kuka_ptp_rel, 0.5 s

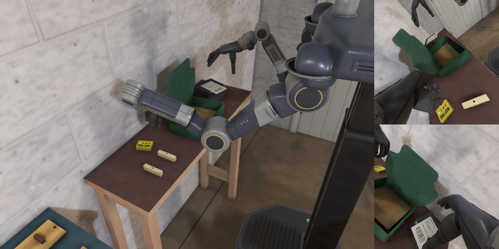R joints 49 28 -40 127 29 -93 2, 463 -224 202, 25 5 -97, 95 17 26, 96, tips 15 -12 123, 21 106 124, 4 106 125, -13 107 122, -28 104 102. L joints 11 55 -1 56 40 -108 -87, 587 189 118, 8 0 -100, -2 100 0, 7, tips 15 -35 125, 21 -56 126, 4 -57 126, -12 -57 122, -28 -57 110. Torso joints 620. Base. Camera 78 944 767, 36 -73 -58, -91 -42 -4

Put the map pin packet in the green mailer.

L: PTP_REL {A1 0.51, A2 2.53, A3 0.95, A4 -8.20, A5 -2.16, A6 6.53, A7 3.61}
L: GRIP(60.5)
L: SET_thumb({thumb_x -0.1, thumb_y 17.7, thumb_z 0.1})
L: SET_index({index_x 0.0, index_y -18.7, index_z -1.0})
L: SET_middle({middle_x -0.1, middle_y -17.4, middle_z -0.9})
L: SET_ring({ring_x -0.1, ring_y -18.2, ring_z 0.2})
L: SET_little({little_x 0.9, little_y -19.1, little_z -0.6})
